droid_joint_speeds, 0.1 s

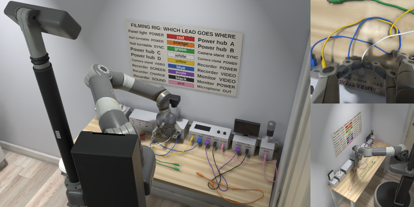R joints -34 77 -54 99 -94 -57 63, 582 -100 44, -5 -14 -99, 17 97 -15, 0, tips 0 -13 159, 30 95 176, 0 8 161, -30 96 175. Torso joints 857. Base. Camera -810 -318 1312, 79 17 -59, 16 -99 -6

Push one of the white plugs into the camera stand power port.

[-0.16, -0.05, -0.02, 0.27, 0.05, 0.15, -0.15, 1.00, 0.000, 0.000, 0.000, 0.000, 0.000, 0.000, 0.000, 0.000, 0.000, 0.000, 0.000, 0.000, 0.000, 0.004, 0.000, 0.00]
